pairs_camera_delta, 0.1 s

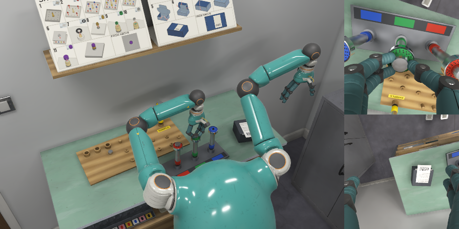R 576 -86 1541, 1 74 67, -96 18 -19, 126, tips 0 -75 146, 12 74 147, -12 74 147. L 116 98 1655, 2 74 67, -79 42 -45, 17, tips 0 17 145, 12 -17 146, -12 -17 146. Base. Camera 1376, -1 -74 -67

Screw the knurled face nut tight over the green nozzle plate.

L: position x=+0 y=+0 z=+0 rotation rx=+0.0 ry=-1.5 rz=-1.3 grip=-14 thumb thumb_x=+0 thumb_y=+1 thumb_z=+0 index index_x=+0 index_y=+1 index_z=+0 middle middle_x=+0 middle_y=+1 middle_z=+0 | base forward=+0 left=+0 turn_left=+0.0
